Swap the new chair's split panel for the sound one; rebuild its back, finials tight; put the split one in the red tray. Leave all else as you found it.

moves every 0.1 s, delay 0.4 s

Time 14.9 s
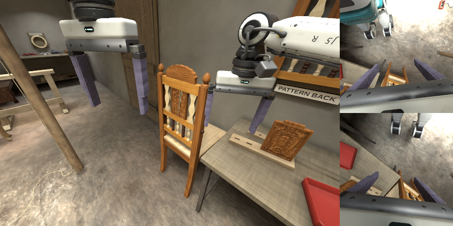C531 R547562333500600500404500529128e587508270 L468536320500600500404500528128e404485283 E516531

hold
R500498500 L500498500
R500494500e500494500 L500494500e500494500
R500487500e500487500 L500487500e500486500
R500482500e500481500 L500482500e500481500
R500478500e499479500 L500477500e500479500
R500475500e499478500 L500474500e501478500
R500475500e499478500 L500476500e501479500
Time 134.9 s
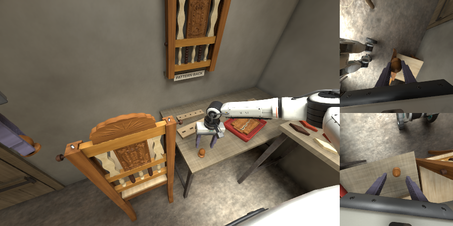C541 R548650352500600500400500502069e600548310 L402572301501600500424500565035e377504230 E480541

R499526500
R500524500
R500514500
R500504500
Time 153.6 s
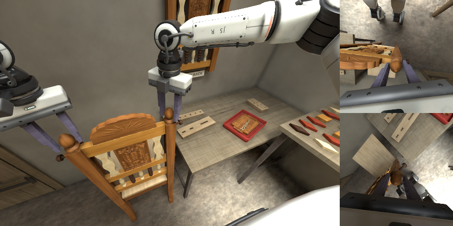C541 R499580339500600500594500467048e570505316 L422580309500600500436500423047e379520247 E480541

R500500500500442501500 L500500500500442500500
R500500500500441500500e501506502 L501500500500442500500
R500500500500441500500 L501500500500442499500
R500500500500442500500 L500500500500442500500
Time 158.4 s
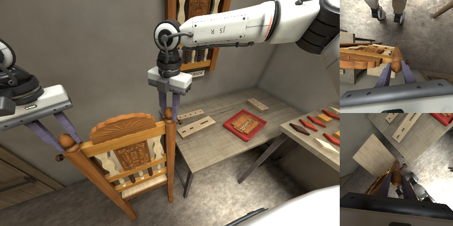C541 R499580340500600500580500439035e570503315 L422580309500600500415500447035e379521247 E480541

R500500500500515500500 L499500500500515500500
hold
hold
R500500500500499500513 L499500500500499500513
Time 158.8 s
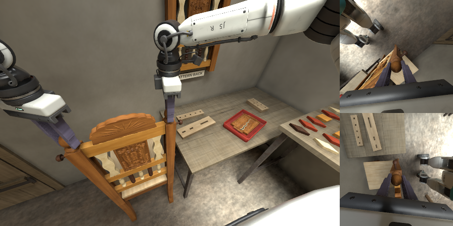C541 R499581339500600500496500400035e567497313 L422581309500600500408500539035e379523248 E480541

hold
hold
hold
hold
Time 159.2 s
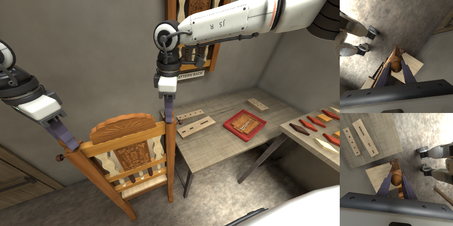C541 R499581339500600500490500401035e567497313 L422581309500600500411500545035e379524248 E480541

hold
R500500500500499500500 L501500500500498500500
R500500500500480500500 L501500500500480500500
R500500500500456500500 L500500500500457500500
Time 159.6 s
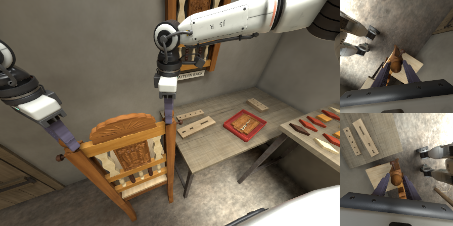C541 R499581339500600500491500400048e568497313 L422581309500600500410500544048e379524248 E480541

R500501500500445500500 L500500500500445500500
R500500500500443500500 L500500500500442500500e500494498
R500500500500442500500 L500500500500442500500
R500500500500442500500 L500500500500442500500
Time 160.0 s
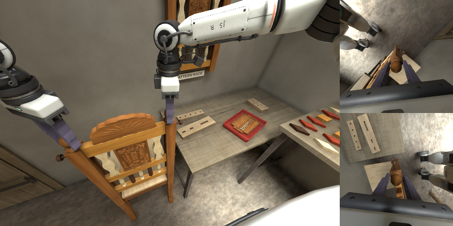C541 R499580339500600500524500403048e568499314 L422581309500600500401500513048e379523248 E480541

R500500500500442500500e502508503 L500500500500442500500e501494499
R500500500500442500500 L500500500500442500500
R500500500500442500500 L500500500500442499500
R500500500500442500500 L500500500500441499500e501494499
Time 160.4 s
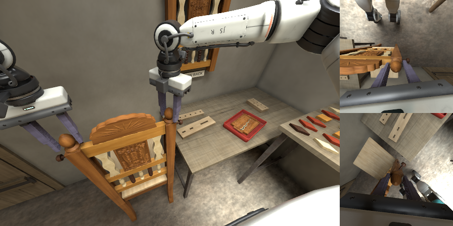C541 R499581339500600500585500447048e570503316 L422581309500600500420500440048e379521247 E480541

R500500501500442500500 L500500500500441500500
R500500500500441500500e501508503 L500500500500442500500
R500500500500442500500 L500500500500442500500
R500500500500442500500 L500500500500442500500
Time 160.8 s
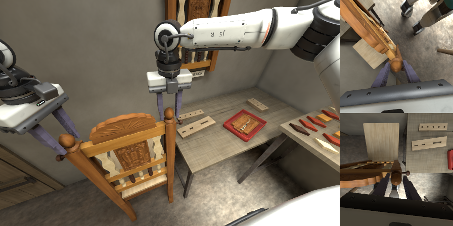C541 R499580339500600500594500533048e571508317 L422580309500600500497500400048e379519247 E480541

R500501500500442500500e501506502 L501500500500442500500e502492499
R500501500499442500500 L500500500500442500500
R500500500500442500500 L500500500500442500500
R500500500500442500500 L500500500500442500500
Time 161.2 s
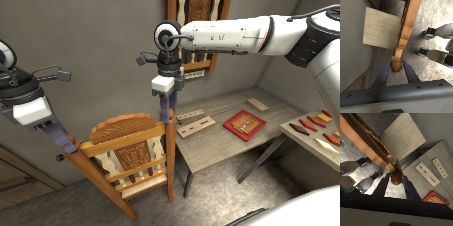C541 R499580339500600500534500594048e571512319 L422581309500600500577500436048e380517247 E480541

R500500500500442500500e500504501 L500500500500442500500e503491499
R500500500500442500500 L500500500500442500500
R500500500500441500500 L501500500500442500500
R500500500500441500500 L500500500500442500500
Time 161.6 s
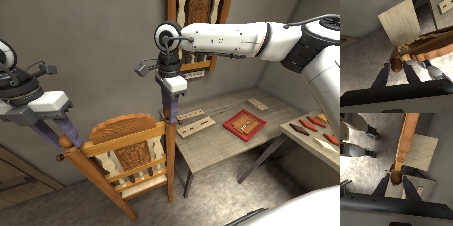C541 R499581339500600500438500579048e572516320 L422581309500600500595500530048e381514246 E480541

R500500500500442500500 L500500500500442500500
R500500500500442500500e500503501 L500500500499442500500e504490499
R500500500500442500500 L500500500500442500500
R500500500500444500476 L500500500500443500476
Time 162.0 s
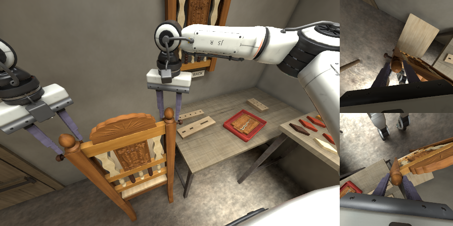C541 R499581339500600500401500512048e572518321 L422581309500600500547500589048e382511246 E480541

R500500500500462500500 L501500500500462500500
R500500500501485500500 L500499500500486500500
R500500500
hold
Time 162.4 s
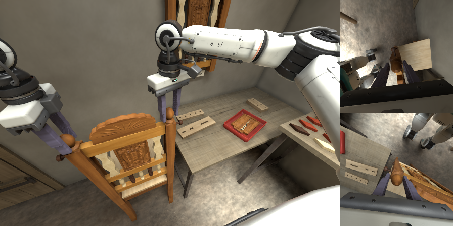C541 R499581339500600500428500431048e572520321 L422581309500600500460500592048e383507245 E480541

hold
R500500501500502500500 L500500500500501500500
R500500501500520500500 L500500500500520500500
R500500501500544500500e498493499 L500500500500544500500
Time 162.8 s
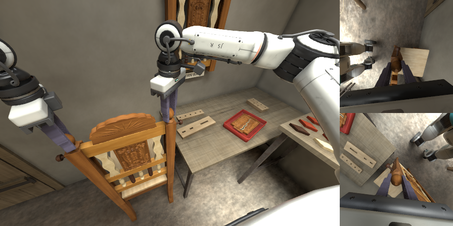C541 R499581339500600500447500415035e572521321 L422581309500600500440500580035e383506245 E480541

R500500501500556500500 L499500499500555500500
R501500501500559500500 L499500499500558500500e498506501
R501500501500559500500 L499500499500558500500
R501500501500559500500 L499500499500558500500
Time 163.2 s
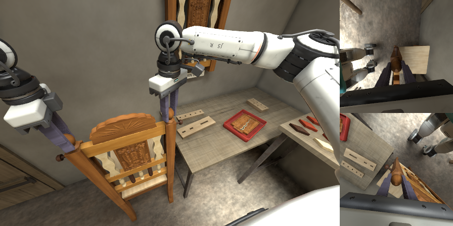C541 R499581339500600500430500429035e572521321 L422581309500600500459500591035e383507245 E480541

R501500501500560500500e500492498 L499500499500558500500
R501500501500560500500 L499500499500558500500
R502500501500559500500 L499500500500558500500
R502500501500559500500 L499500500500558500500e499505501
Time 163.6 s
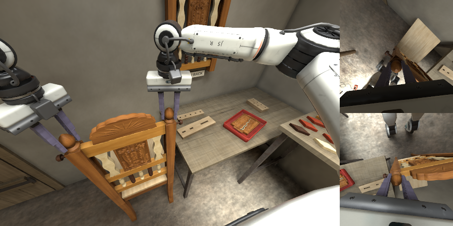C541 R499581339500600500402500520035e572518321 L422581309500600500555500584035e382511246 E480541

R502500501500559500500e501491497 L499500499500558500500
R502500501500559500500 L499500499500558500500
R502500500500560500500 L499500499500559500500
R502500500500560500500 L499500500500559500500
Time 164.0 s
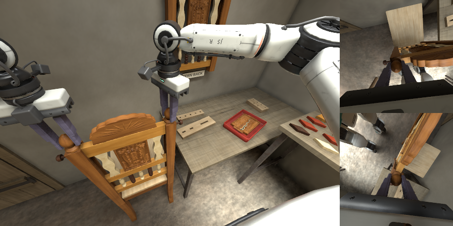C541 R499581339500600500445500584035e571516320 L422581309500600500598500521035e381514246 E480541

R503500500500559499500e500490497 L499500500501558500500e499504499
R502500499500559499500 L499500500501558500500
R502500499499559499500 L499500500500558500500
R502500499499559500500 L499500500500558500500
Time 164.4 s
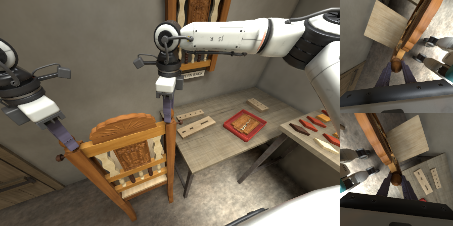C541 R498581339499600500542500591035e571512319 L422581309499600500570500428035e380517247 E480541

R502500499500559500500e499488495 L499500500500558500500
R502500499500559500500 L499500500500558500500e499503500
R501500499499559500500 L499500500501558500500
R501500499499560500500 L499500500501558500500
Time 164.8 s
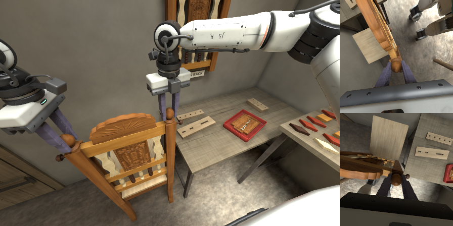C541 R499581340499600500597500525035e571508318 L422581309500600500488500401035e380520247 E480541

R501500499500560500500 L499500500501558500500
R501500499500558500500 L499500500501558500500e499503499
R500500499500558500500 L499500500500558500500
R500500500500557500500e494486493 L499500500500557500500
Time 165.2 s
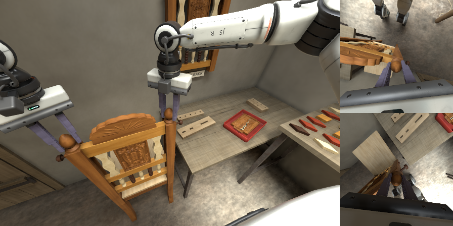C541 R499581340499600500579500439035e570504316 L422581309500600500415500447035e379522248 E480541

R500500500500538500500 L499500500500539500500
R500500500500515500500 L499500500500515500500
hold
hold
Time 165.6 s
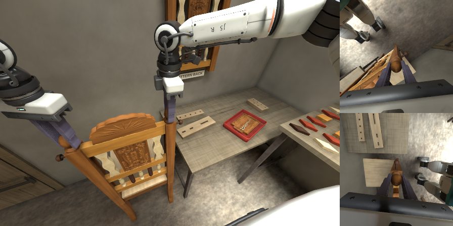C541 R499581339499600500503500400035e568498313 L422581309500600500405500532035e379523248 E480541

R500500500500499500513 L499500499500499500513
hold
hold
hold
L500500500
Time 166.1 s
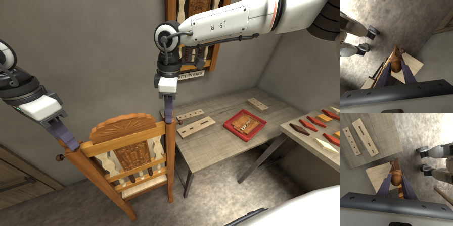C541 R499581339499600500490500401035e568497313 L422581309500600500411500545035e379524248 E480541

hold
L501500501500498500500
R500500500500489500500 L500500500500481500500
R500500500500475500500 L500500500500458500500
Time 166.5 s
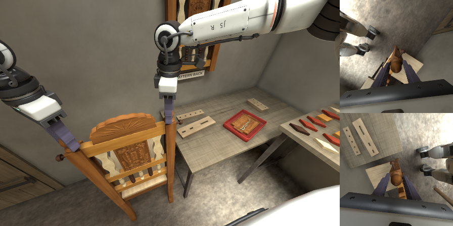C541 R499581339499600500491500400048e568497313 L422581309500600500410500544048e379524248 E480541

R500500500500468500500 L500500500500447500500e500494498
R500499500500467500500 L500500500500445500500
R500500500500467500500 L500500500500444500500
R499500500500467500500 L500500500500443500500
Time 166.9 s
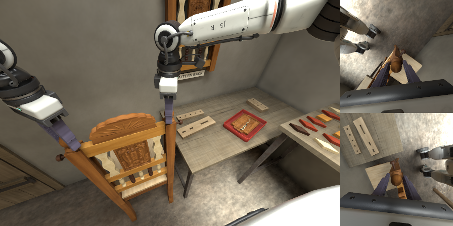C541 R499581339500600500503500400048e568499313 L422581309500600500403500524048e379524248 E480541

R500500500500467500500 L500500500500444500500e500494498
R501500500500467500500 L500500500500444500500
R500500500500467500500 L500500500500444500500
R500501500500467500500 L500500500500444500500
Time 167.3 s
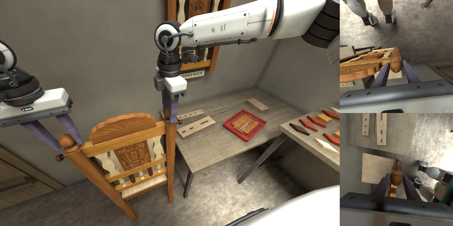C541 R499581339499600500551500414048e569502315 L422581309500600500418500443048e379521248 E480541

R499500500500467500500 L500500500501444500500e501493498
R500500500500467500500 L501500500501444500500
R500499500501467500500 L500499500500444499500
R500500500500468500500e501502501 L500500500500444499500
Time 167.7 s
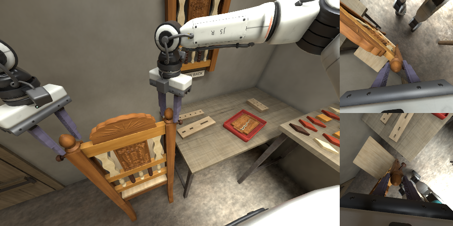C541 R499581339500600500587500450048e570505316 L422581309499600500490500400048e380520247 E480541

R500501500500468500500 L500500500500444500500
R500500500500467500500 L500500500500444500500e502491499
R501500500500467500500 L500500500500444500500
R500500500500467500500 L500500500500444500500
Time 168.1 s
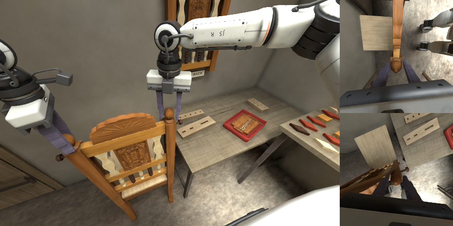C541 R499581339500600500600500499048e570507317 L422581309500600500569500428048e380517247 E480541

R500500500500467500500 L500500500500444500500
R500500500500467500500 L500500500500444500500
R500500500500467500500 L501500500500444500500e503491499
R499500500500468500476 L501500500500445500476
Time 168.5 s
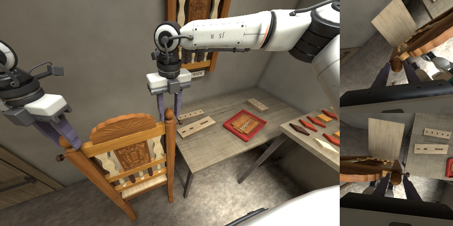C541 R499581339500600500588500548048e571510318 L422581309500600500600500506048e381514246 E480541

R500500500500479500500 L500500500500463500500
R500500500500492500500 L499500500500486500500
hold
hold
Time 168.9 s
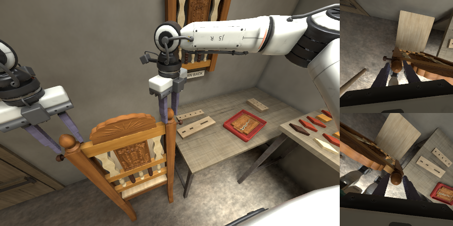C541 R499581339500600500553500585048e571512319 L422581309500600500561500579048e382511246 E480541

hold
R500500500500501500500 L500500499499501500500
R500500500500517500500e500495498 L500500499500517500500
R500500500500538500500 L500500499500538500500
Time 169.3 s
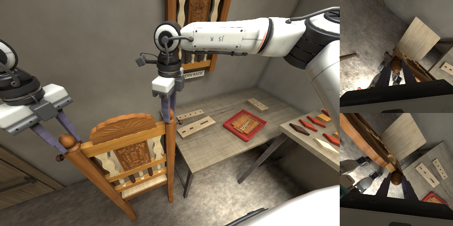C541 R499581339500600500542500591036e571512319 L422581309500600500541500591035e382511246 E480541

R500500500500549500500 L499500499499549500500
R500500501500551500500 L499500499500551500500e499504501
R501500501500551500500 L499500499500551500500
R501500501500551500500e499490496 L499500499500551500500
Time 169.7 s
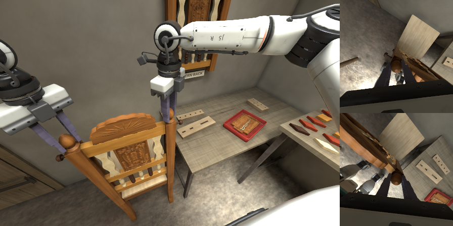C541 R499581339500600500565500576036e571510318 L422581309500600500565500576035e381512246 E480541

R501500501500551500500 L499500499500551501500
R501500501500551500500 L499500499500552501500
R501500501500551500500 L499500499500552500500
R501500501500551500500 L499500499500551501500e499503500
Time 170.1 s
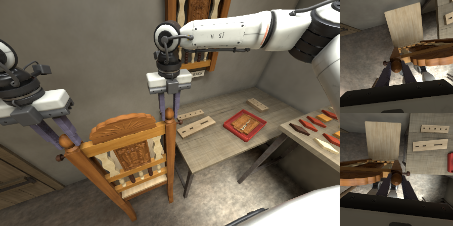C541 R499581339500600500600500508036e570507317 L422581309500600500600500509035e381514246 E480541

R502500501500551500500 L499500499500551501500
R502500501500550499500 L499500499500551501500
R501500500500534499500e497491496 L499500500500535500500
R500500500500514500500 L501500500499515500500
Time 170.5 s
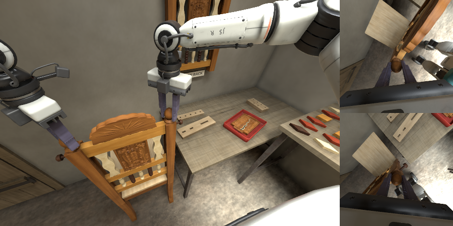C541 R499581339499600499582500443036e570504316 L422581309500600500583500444035e380517246 E480541

R500500500500505500500
L501500500500502500500
R500500500500502500516 L501500500500502499516
hold
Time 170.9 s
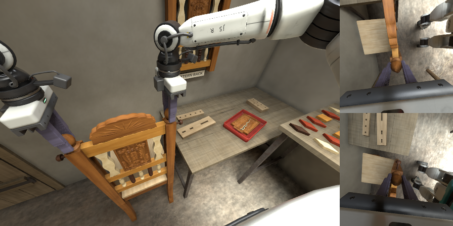C541 R499581339500600500539500408036e569501315 L422581309499600500539500408036e380518247 E480541

L501500500500501500500
hold
hold
hold
